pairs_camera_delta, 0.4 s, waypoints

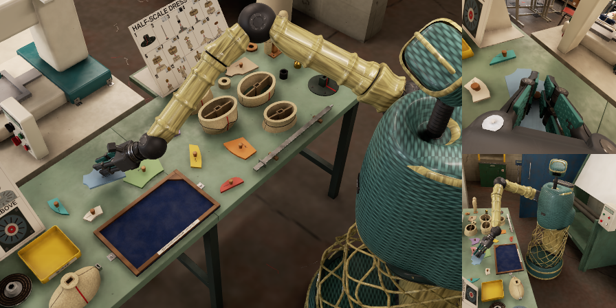R -422 40 1720, -79 29 54, 16 -75 64, 13. Camera 2176, -2 -65 -76

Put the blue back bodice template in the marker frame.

position x=+143 y=+39 z=-42 rotation rx=-0.1 ry=-6.4 rz=-8.2 grip=-13
